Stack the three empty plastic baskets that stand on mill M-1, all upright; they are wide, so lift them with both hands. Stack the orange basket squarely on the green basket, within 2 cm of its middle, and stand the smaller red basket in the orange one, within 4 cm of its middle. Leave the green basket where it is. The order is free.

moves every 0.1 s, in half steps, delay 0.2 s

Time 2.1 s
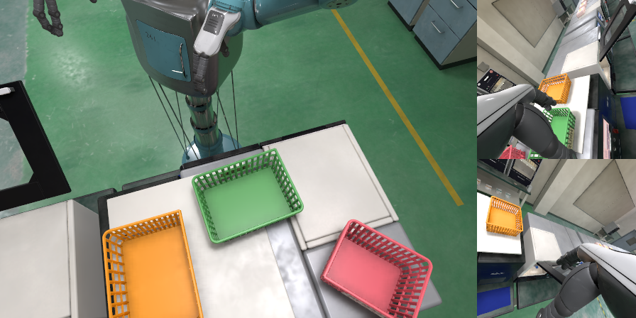C564 R405609396500600500452500413096t515488623i521606624m504606625e364586462 L480630372500600500548500588096t515512623i521394624m504394625e554611418

hold
R500508490498498500500t500506501i500494501m500494500 L500510492498504500500t500494501i500506501m500506500
R502518474495494497500t500511501i500489501m500488500 L501528480492510500500t500489501i500511501m500512500
R503532455491490496500t500511501i500487501m500488500 L501546463488518499500t500489501i500512501m500512500
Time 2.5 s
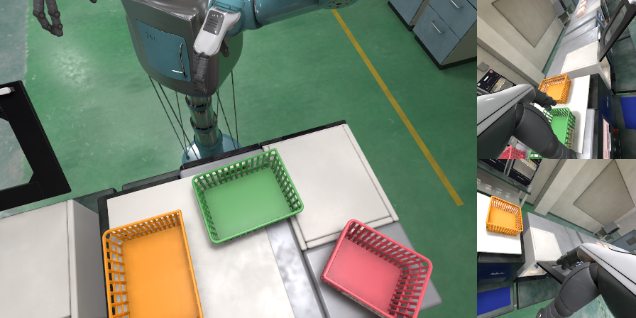C564 R405609395500600500452500412096t515488623i521605624m504606625e364586462 L480630371500600500548500588096t515512623i521395624m504394625e554611418

R502542441487486495500t500512500i500488500m500488500 L498562448484524498500t500488500i500512500m500512500
R502548433485484492500t500512500i500489500m500488500 L497570436480526497500t500488500i500511500m500512500
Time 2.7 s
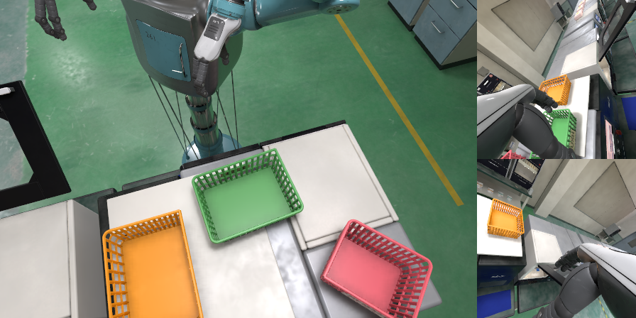C564 R405612392502600497454498411086t515496624i521596626m504598625e363587461 L480633369500600497552503585086t515504624i521403626m504402625e555614416

R501552426484482490500t500512500i500489500m500488500 L495572427478528499500t500488500i500511500m500512500
R502554424482482491500t500511500i500490500m500489500 L492570422480528499500t500493500i500506500
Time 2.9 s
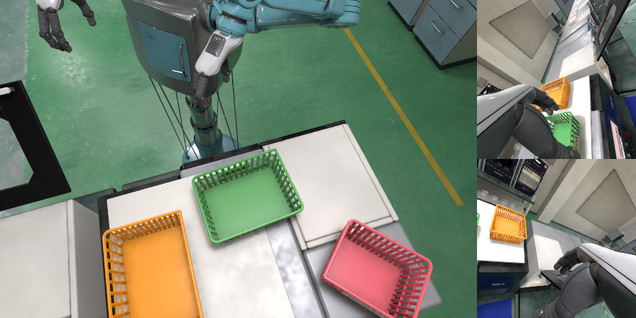C564 R405616385504600493459495409072t515503624i521589626m504591625e361590458 L480640362500600491560508579072t515497624i521411626m504409625e557622411

R504556425482482491500t500511500i500494500m500497500 L489566417480526497500t500489500i500506500m500503500e471632433
R504558425482482491500t500500499i500498500m500498500 L488562413482524498500t500499500i500502500m500502500e470600454
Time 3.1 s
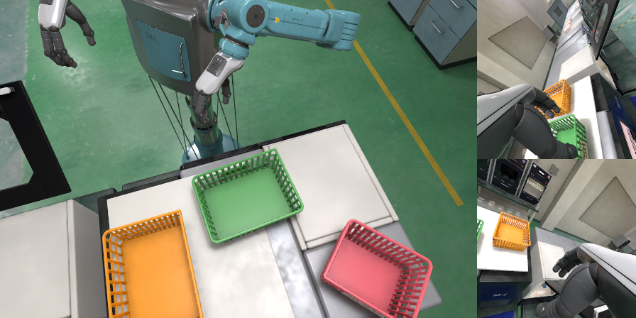C564 R406622377508599487465491407058t515510624i521582626m504583625e358594455 L480648354499598483568513572058t515490624i521417626m504417625e557634405

R502558424482482491500t500499500i500498500m500499500 L489558411482524498500t500497500i500504500m500504500e478566474
R501558426482482491500t501512498i500489498m500493499 L487552408482522498500t500490499i500508499m500505499e479544478
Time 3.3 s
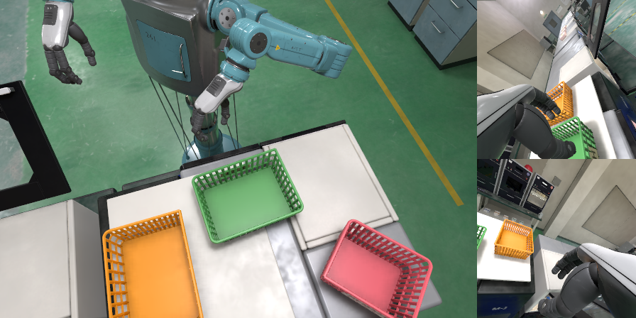C564 R406628369512598482471486405048t515516624i521578626m504580625e355599451 L478655345498597476575518564051t515485625i521420626m504419625e554648397

R503560427482482491500t500502500i500499500m500498500 L486546406484520498500t502476495i500516497m500509498e466548469
R502558424482482491500t500508499i500496499m500496499 L483540401486518499500t500497500i500502500m500502500
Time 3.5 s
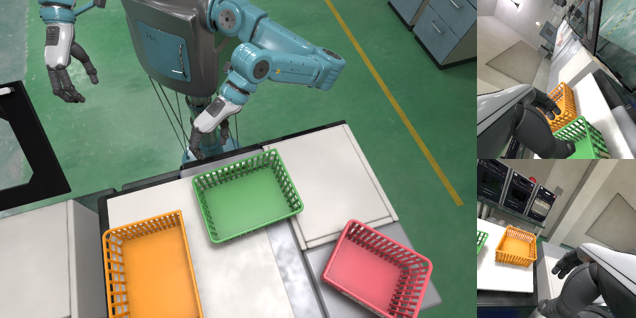C564 R407634360516596476477480405049t515514624i521577626m504579625e353604448 L477661335496596471580521556048t515485625i521422626m504421625e552655394

R502562424483482492500t499495501i500505501m500501501 L480538398488516499500t499509501i500494501m500498501
R501562426483482492500m500501500 L480532398488516499500
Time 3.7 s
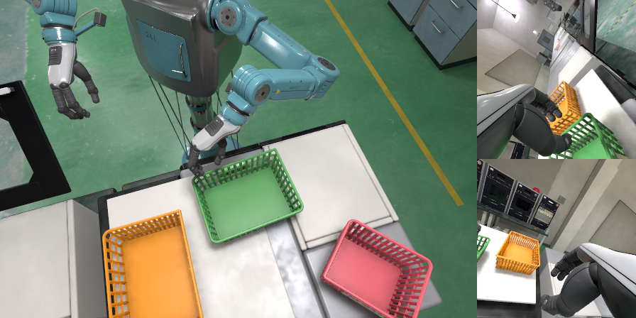C564 R407640353521594471482475405040t516521624i521573625m504576625e352609444 L476665325494594466584523549027t516471622i521432624m504426624e549660391

R501562428483482492500 L479526400488514499500
R502564431484484490500t500498500m500501500 L478522398488512499500
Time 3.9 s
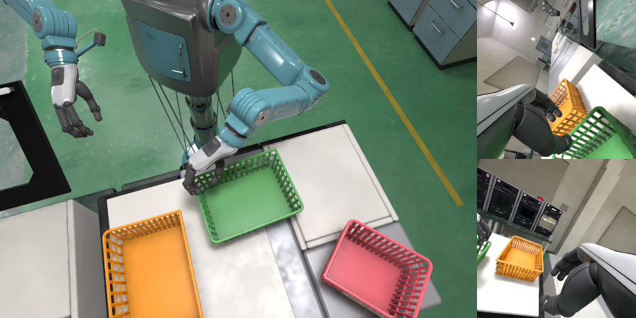C564 R408647344525591468488470405041t515520624i521575625m504576625e351616440 L473670314492593463587524543040t515479624i521425625m504424625e542666386

R502566431484484490500 L478518396490510500500
R502566433483484492500 L476514395492510500500
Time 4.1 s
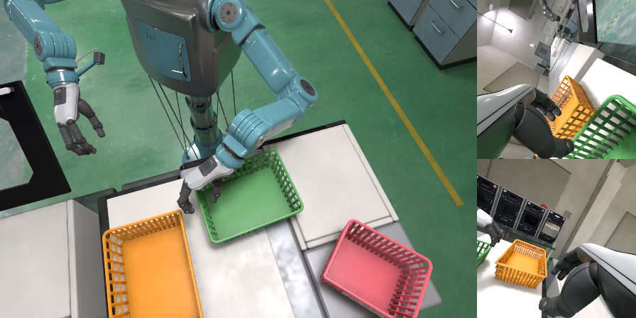C564 R408653337530588464493465407045t515517624i521577626m504577625e351623436 L471672303491591460589526537045t515483624i521423625m504423625e535669381

R501566436485486494500 L476512397492508500500
R501562447487490495500 L479508408494506501500
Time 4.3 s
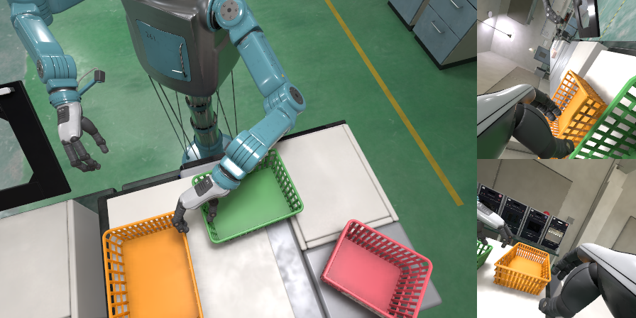C564 R409660329536585461497460409046t515517624i521577626m504577625e353631433 L468674292489590457591526532046t515484624i521423625m504423625e526670376

R502552459489492495500e531566481 L484502424496504501500
R500536475493494496500 L490498450496502501500
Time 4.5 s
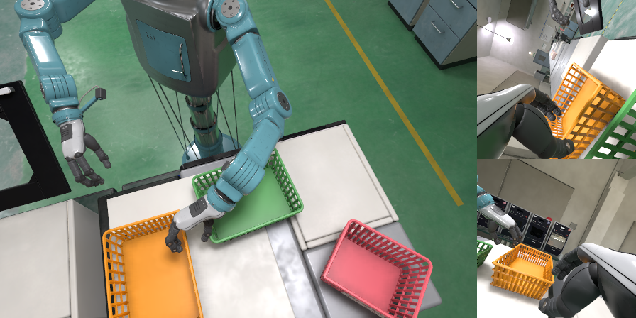C564 R409667323539582459501455411046t515517624i521577626m504577625e356638430 L465676281488589456592527529046t515484624i521423625m504423625e516667371

L495498478
hold
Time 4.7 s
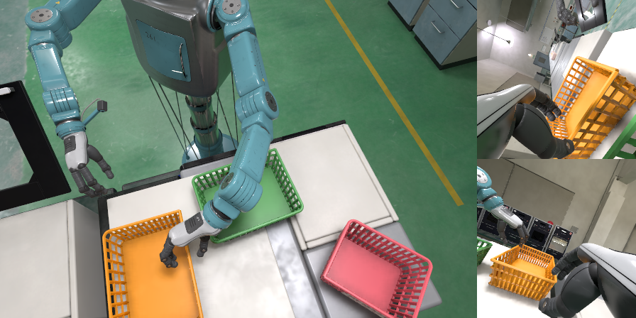C564 R410672319542580458503452412046t515517624i521577626m504577625e360645427 L463676274487588455592527526046t515484624i521423625m504423625e506661367

L504496499
L504498499
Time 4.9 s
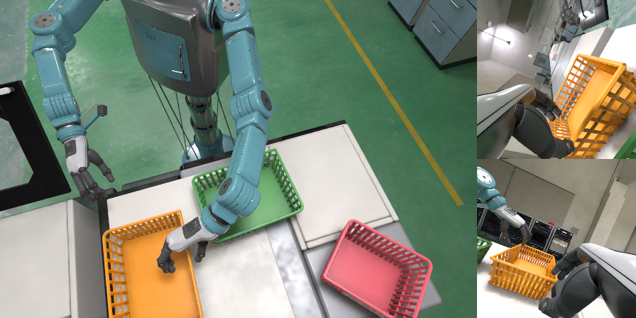C564 R409673318543580457503451413046t515517624i521577626m504577625e361648427 L463676273487588454592528526046t515484624i521423625m504423625e503658366

hold
hold
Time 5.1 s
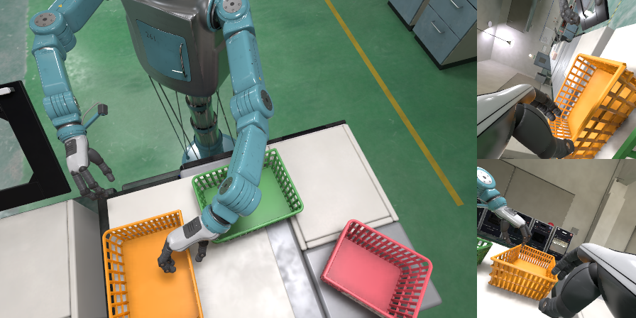C564 R409673318542580457503451413046t515517624i521577626m504577625e361648427 L463676273487588454592528526046t515484624i521423625m504423625e503658366

L502516500t501495500i500504500m500503500
L502534500t501493500i500505500m500505500
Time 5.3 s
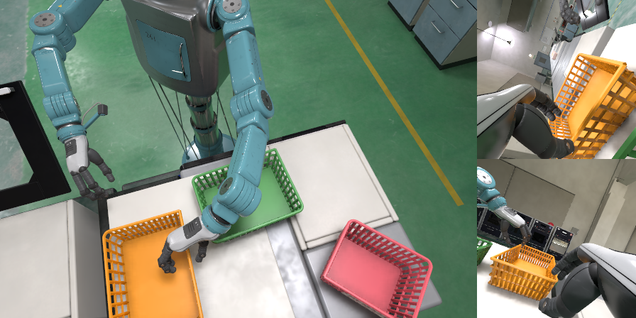C564 R409673318542580457503451413046t515517624i521577626m504577625e361648427 L463676273487588454592528527046t515484624i521423625m504423625e503658366

L502544499i500505500m500505500
L500542498t500495500i500505500m500505500
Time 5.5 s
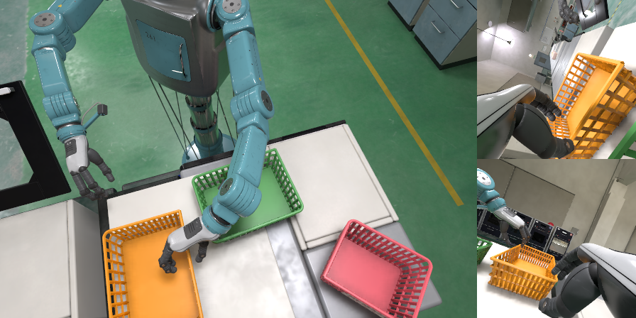C564 R409673318542580457503451413046t515517624i521577626m504577625e361648427 L463678273487588454592528527042t515481624i521425626m504424625e503659366

L500540500t500496500i500505500m500505500
L500532500t500496500i500505500m500505500
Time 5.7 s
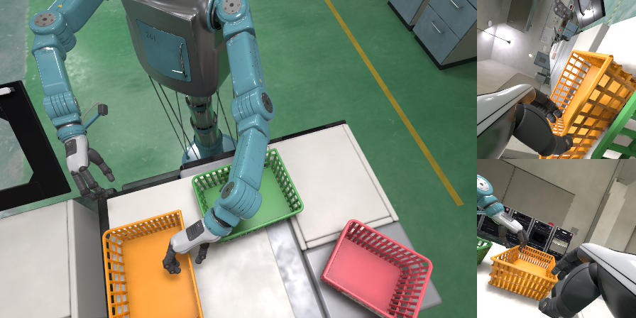C564 R409673318542580457503451413046t515517624i521577626m504577625e361648427 L464683273487588454592528527034t515477624i521428625m504428625e504662366

L500518500t500496500i500506500m500505500
Lt500496500i500506500m500505500
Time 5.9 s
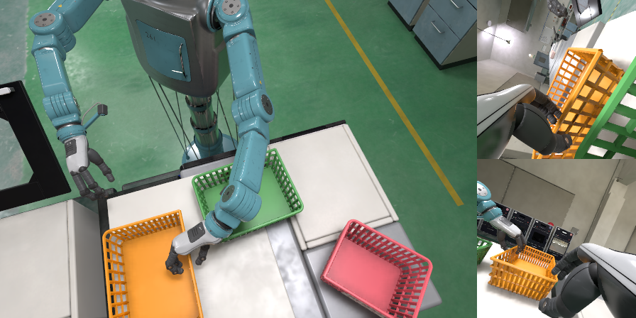C564 R409673318542580457503451413046t515517624i521577626m504577625e361648427 L463687273487588454592528527029t515475624i521432626m504431625e504664367

R500502500 L500502500500500498500t500496500i500506500m500505500
Lt500496500i500506500m500505500
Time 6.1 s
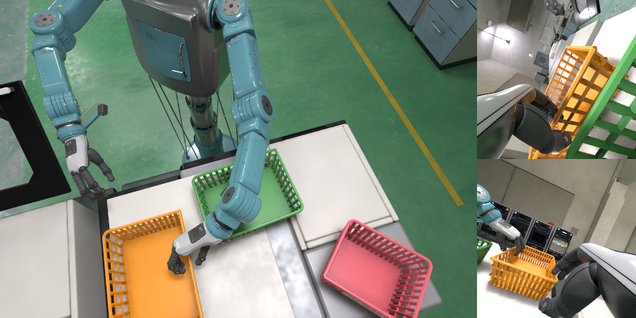C564 R409673318542580457503451413046t515517624i521577626m504577625e361648427 L463688273487588454592528527023t516473624i521435626m504434625e504665367

Lt499496500i500506500m500505500
Lt499495500i500506500m500505500
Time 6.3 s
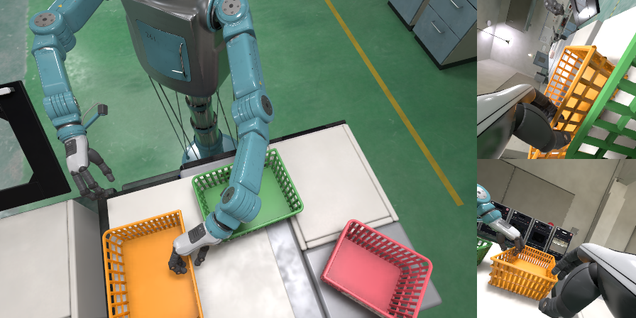C564 R409673318542580457503451413046t515517624i521577626m504577625e361648427 L463689273487588454592527527018t516471625i521439626m504437625e504665367

Lt500495500i500506500m500505500
Lt500495500i500506500m500505500
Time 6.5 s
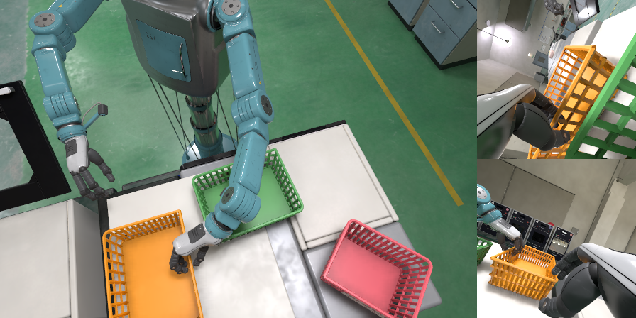C564 R409673318542580457503451413046t515517624i521577626m504577625e361648427 L463689273488588454592527527012t515468625i521442626m504440625e504665367

Lt500495500m500505500
Lt500495500i500504499m500505500
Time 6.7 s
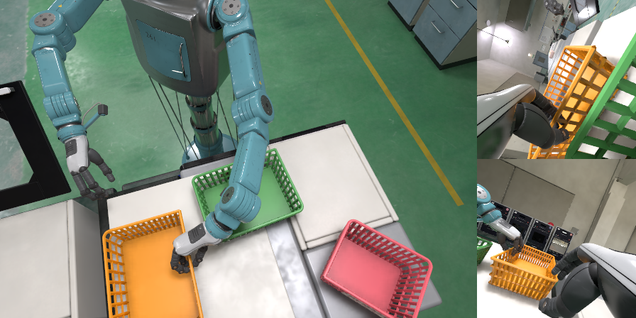C564 R409673318542580457503451413046t515517624i521577626m504577625e361648427 L463689273487588454592527527006t515465625i521446626m504443626e504665367

Lt500494498i500507498m500502499
L500500502t502483493i499514494m500505497
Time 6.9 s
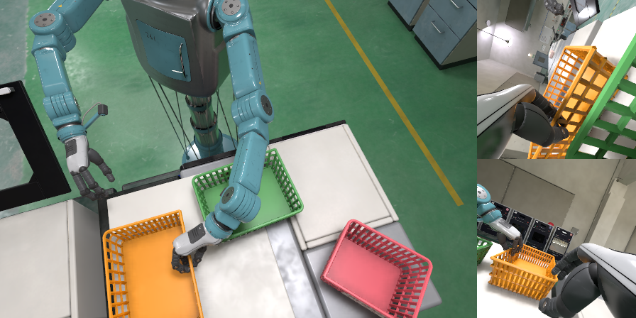C564 R409673318542580457503451413046t515517624i521577626m504577625e361648427 L463689273487588454592527527002t515463625i521447626m504446626e504665367

L492500506500504500500t504472486i498521490m500508494
L485500513500510500500t504469485i497522489m500509495
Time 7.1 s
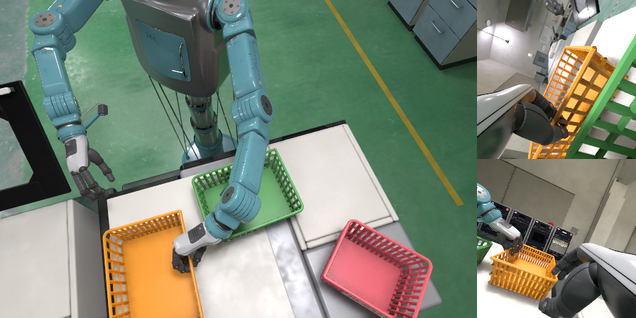C564 R409673318542580457503451413046t515517624i521577626m504577625e361648427 L463689273487588454592527527000t515463625i522448626m504446626e504665367

L479500520500516500500t504469485i497522489
L478498521500520500500i498523489m501509496
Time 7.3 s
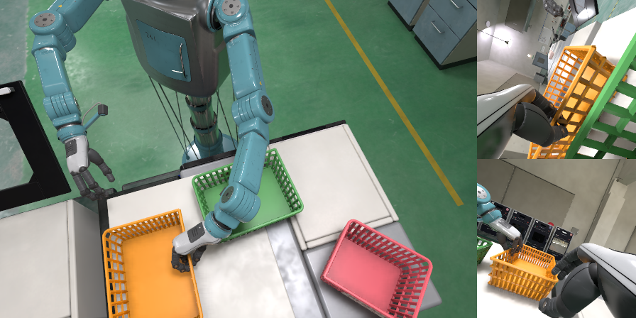C564 R409673318542580457503451413046t515517624i521577626m504577625e361648427 L462689273487588454593527525000t515462624i521449626m504448624e504665367

L477498525500524500500i498523488
L476498529500526500500i498524488
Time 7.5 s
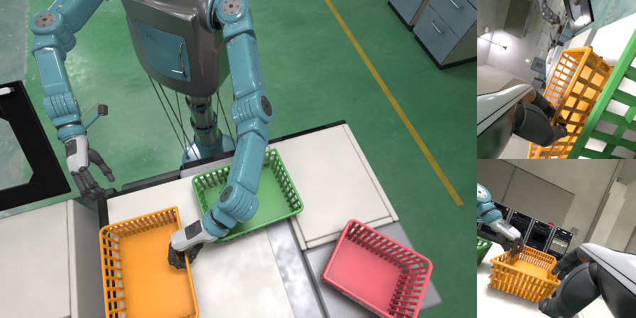C564 R409673318542580457503451413046t515517624i521577626m504577625e361648427 L460689276484588455594527519000t515461624i521449626m503448624e503665367

L475500535500526500500
L474500539500524500500
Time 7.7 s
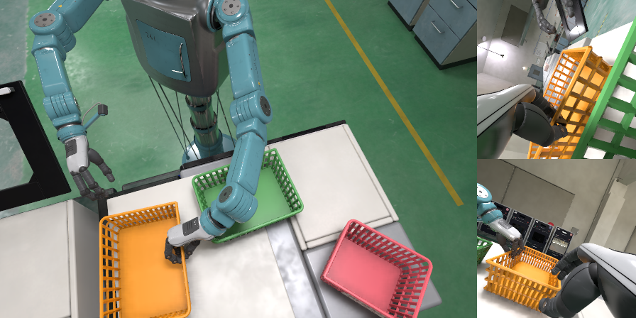C564 R409673318542580457503451413046t515517624i521577626m504577625e361648427 L458689278480588457596527511000t515461624i521449626m503448625e503665367

L476500537500518500500
L480500530502514500500
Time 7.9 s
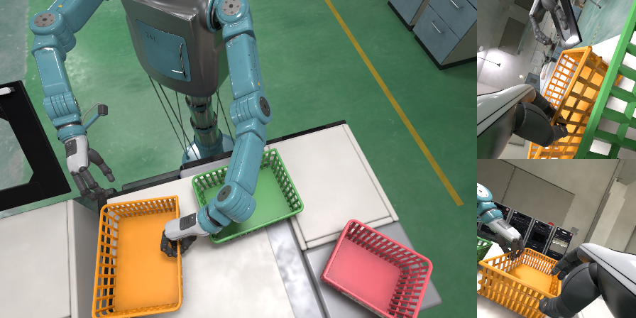C564 R409673318542580457503451413046t515517624i521577626m504577625e361648427 L455689282476588459596527502000t515461624i521449626m503448625e502666367

L489500518502508500500
hold
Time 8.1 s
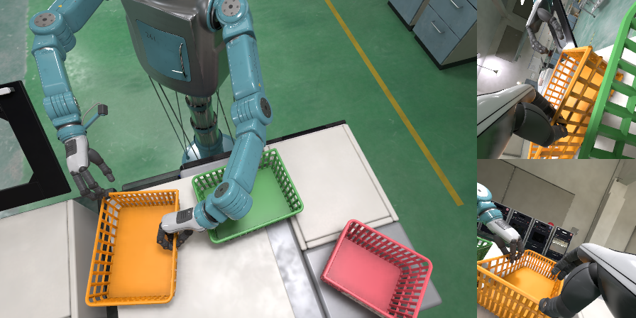C564 R409673318542580457503451413046t515517624i521577626m504577625e361648427 L452689286474588460596527496000t515461624i521449626m503448625e503668368

L500500500
hold
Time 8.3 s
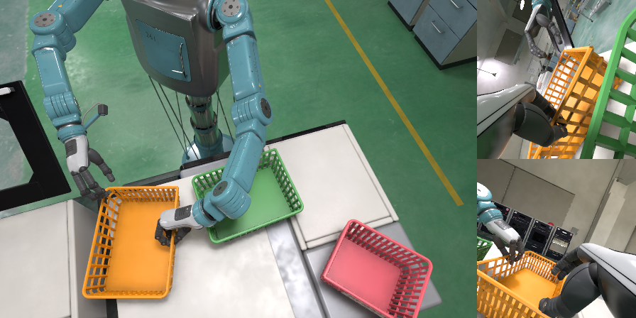C564 R409673318542580457503451413046t515517624i521577626m504577625e361648427 L451688288473588461596527494000t515461624i521449626m503448625e503668368

R502502500t500503500i500496500m500497500
R507516506499502494500t500505500i500494500m500495500
R514534512500502490500t500505500i500494500m500495500
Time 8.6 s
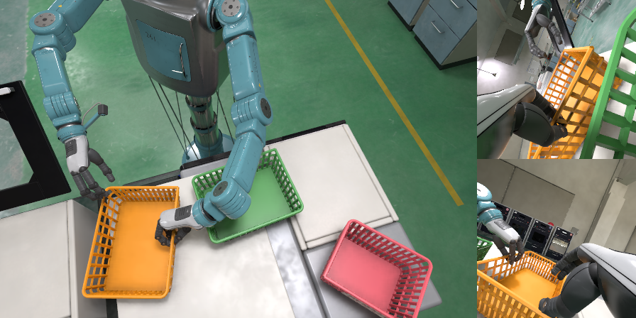C564 R409673318542580457503451413046t515517624i521577626m504577625e361648427 L451688288472588461596527494000t515461624i521449626m503448625e503668368

R512548511500500492500t500505500i500494500m500495500
R505554505501500496500t500504500i500494500m500495500
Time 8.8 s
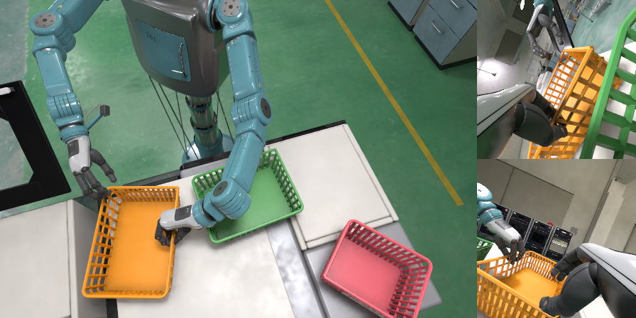C564 R410676319544579457501451413039t515520624i521572626m504574625e360648427 L451689288472588461596527494000t515461624i521449626m503448625e503668368

R501554502t500504500i500494500m500495500
R500546500t500504500i500493500m500495500
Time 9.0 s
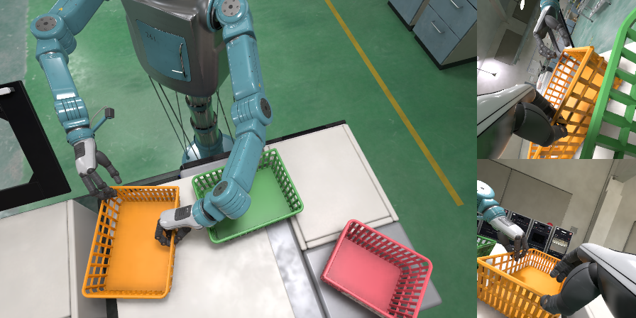C564 R412681320546577457500451413033t515522624i521569626m504571625e359651427 L451688288472588461596527494000t515461624i521449626m503448625e503668368

R500528500t500504500i500493500m500495500
Rt500504500i500493500m500495500
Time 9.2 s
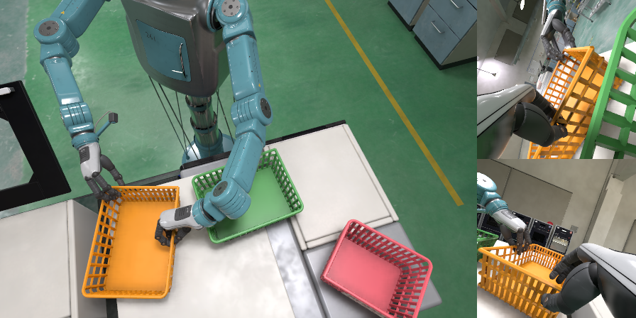C564 R412686320546577457500452412027t515524624i521565626m504568625e360654428 L451689288472588461596527494000t515461624i521449626m503448625e503668368

Rt500505500i500493500m500495500
Rt500505500i500493500m500495500
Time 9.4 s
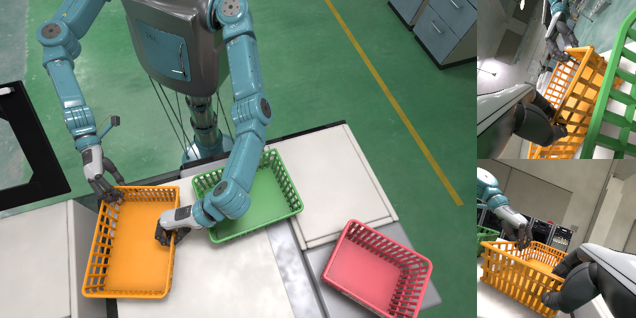C564 R412689320546578457500452412021t515527624i521561626m504565625e360656428 L451688288472588461596527494000t515461624i521449626m503448625e503668368

Rt500505500i500493499m500495500
Rt500505500m500495500
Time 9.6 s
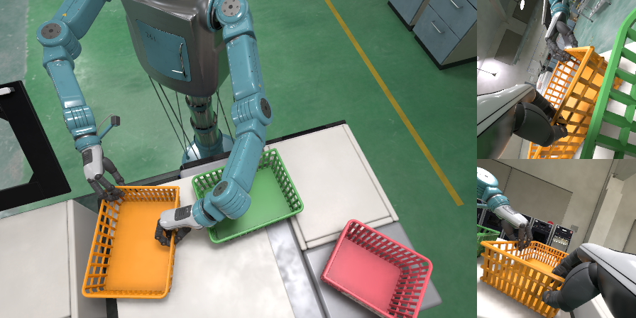C564 R412689320546578457500452412015t515530624i521557626m504562625e360656428 L451688288472588461596527494000t515461624i521449626m503448625e503668368

Rt500505500m500495500
Rt500505500i500499500m500495500
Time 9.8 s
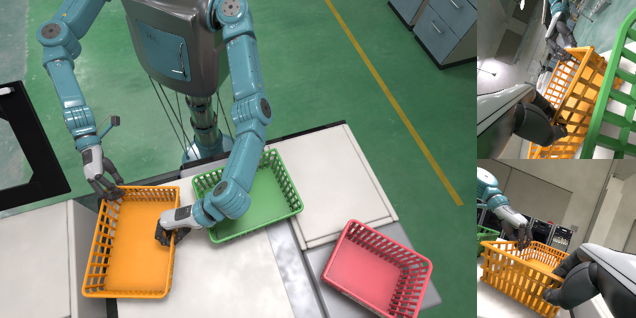C564 R412689320546578457500452412008t515532624i521553626m504559626e360656428 L451688288472588461596527494000t515461624i521449626m503448625e503668368

Rt500500499m500494500
Rt500506498i499495498m500499499
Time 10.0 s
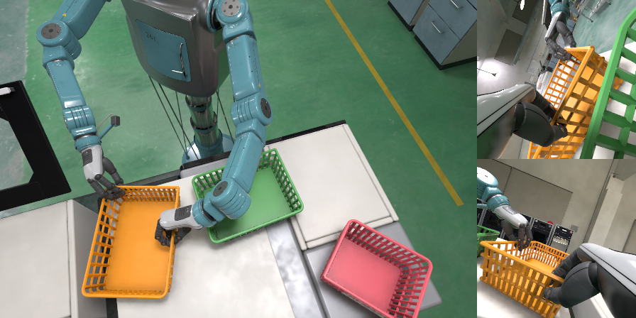C564 R412689320546578457500452412005t515534625i521552626m504555626e360656428 L451688288472588461596527494000t515461624i521449626m503448625e503668368

Rt501514496i499489496m500498498
Rt502522492i499485493m500496496
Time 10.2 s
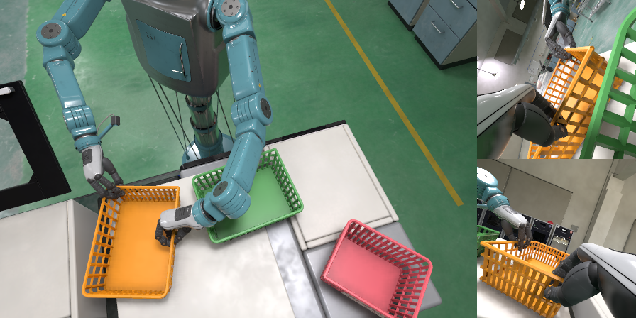C564 R412689320546578457500452412004t515534625i521553626m504552626e360656428 L451689288472588461596527494000t515461624i521449626m503448625e503668368

R500500500t502522491i499484493
Rt502522491i497483492m500496498
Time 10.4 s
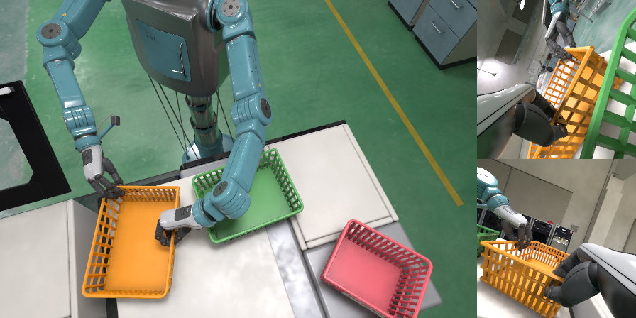C564 R412689320546578457500452412001t515536624i521552626m504552624e360656428 L451689288472588461596527494000t515461624i521449626m503448625e503668368

Ri494484493
Rm500498500
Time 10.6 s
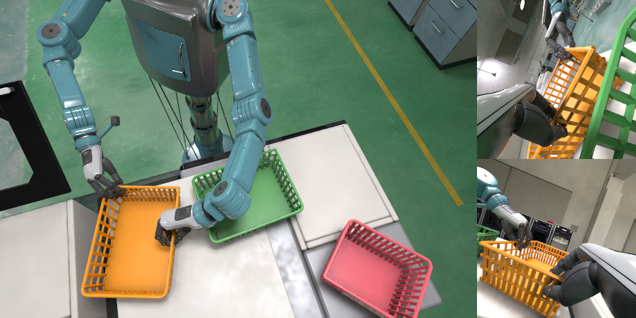C564 R411689320546578457499452412000t518536624i527551626m504550623e360656428 L451688287472588461596527494000t515462624i521449626m503448625e503668368

Ri495483492
hold
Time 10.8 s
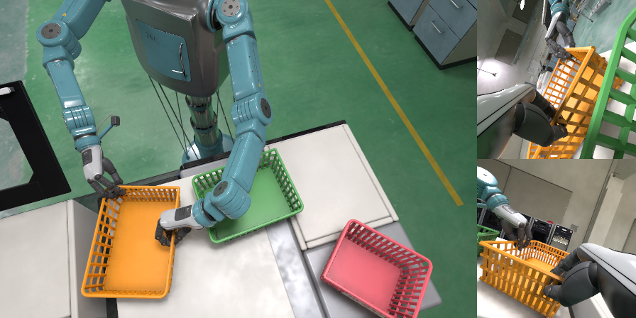C564 R411689320546578457499452412000t517537624i524552626m504550623e360656428 L451688287472588461596527494000t515462624i521449626m503448625e503668368

R500488500 L500490502
R500468500 L500470500500498500500
R502444500 L501444502500494500500
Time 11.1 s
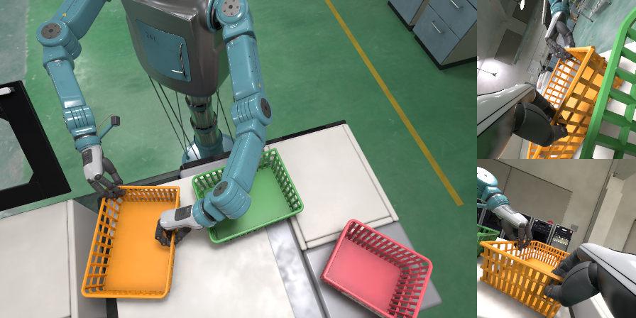C564 R412689320546578457500452412000t516537624i522552626m504550624e360656428 L451688287472588461596527494000t515462624i521449626m503448625e503668368

R505426503 L505424505500492500500
R517414506498496500500 L520414511500492500500
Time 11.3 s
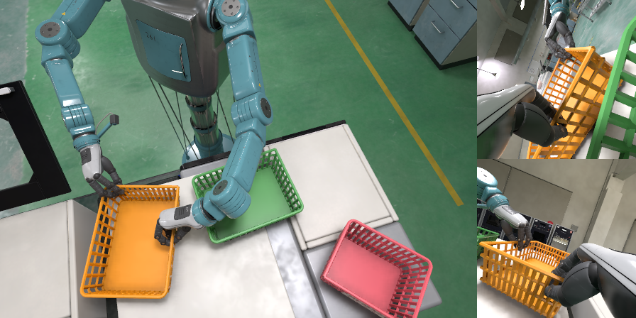C564 R412686320546578457500452412000t516537624i522552626m504550624e360655428 L451686287473588461596527494000t515462624i521449626m503448625e503667367

R532410512498494500500m501497498 L536410519500492500500
R549422518500492500500 L555422528500490500500e553482509
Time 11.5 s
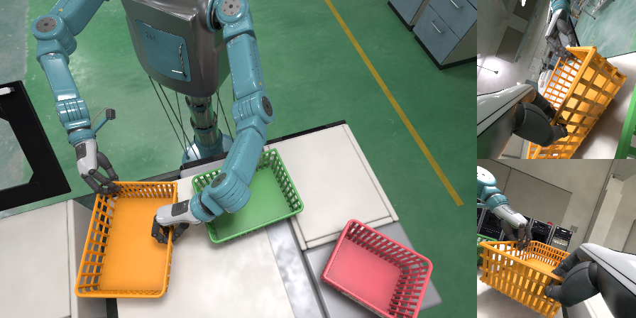C564 R412678320546578457500452412000t516537624i522551626m504550624e359650428 L452678288474588461596527497000t515462624i521449626m503448625e504665367

R561438521500488500500 L571440538500488500500
R570460523498486500500 L584462545500488500500
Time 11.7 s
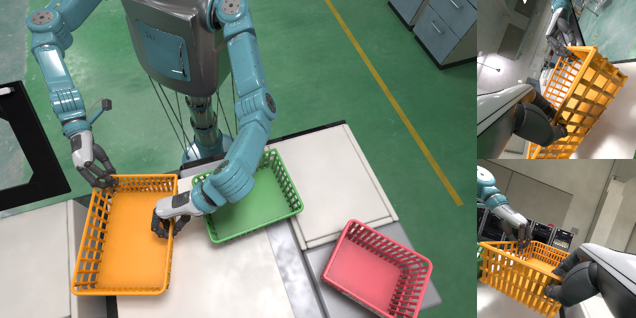C564 R415669321547577458501452413000t516537624i522552626m504550624e359645428 L455669290475588460596527500000t515462624i521449626m503448625e507662367

R576478527498486500500 L590478547500488502500
R578492527498486500500 L591492547500486502500
